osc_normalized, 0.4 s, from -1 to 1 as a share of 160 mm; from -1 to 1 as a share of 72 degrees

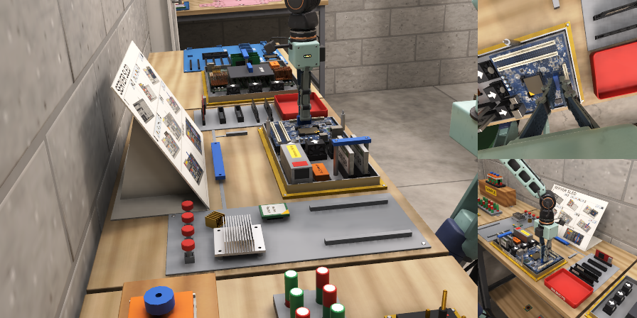R 366 -349 59, 0 1 -100, -1 -100 -1, 11. Base. Camera 643 953 511, -7 -91 -40, -99 10 -6

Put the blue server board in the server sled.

[-0.001, 0.003, -0.061, 0.000, 0.000, 0.000, 1.00, 0.000, 0.000, 0.000]
